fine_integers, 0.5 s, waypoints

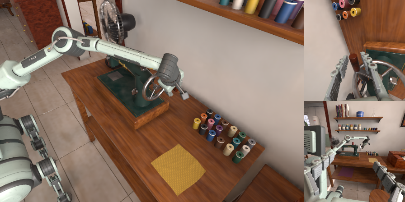R 422 -105 428, -12 99 -7, 97 10 -20, 116. L 486 764 207, -28 55 -79, -1 -82 -57, 42. Camera 848 309 682, -53 48 -70, 64 77 5
42236,-10521,42782,-12733,-11684,-9395,11600,48557,76393,20695,-25157,-937,3588,4209

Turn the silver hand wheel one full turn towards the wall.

42214,-10563,42774,-12730,-11685,-9394,11599,48350,76725,20342,-25149,-944,3552,1707
